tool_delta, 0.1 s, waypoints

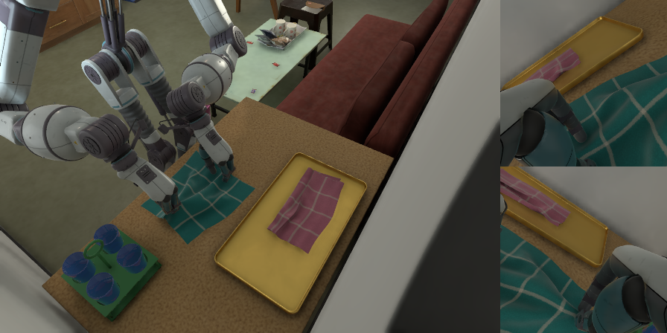R -244 740 475, 0 100 0, 80 0 -60, 0, tips 22 56 152, 24 75 155, 9 56 79. L -118 789 628, -2 100 0, -79 -2 61, 14, tips 21 -36 153, 22 -86 156, 8 -54 93. Base. Camera 811, -2 77 64, 100 2 0

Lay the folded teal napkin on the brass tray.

R500500501500500500501t501510496i502487496m500500500 L500505504499499499486t500494500i501513499m500500499 B500500500
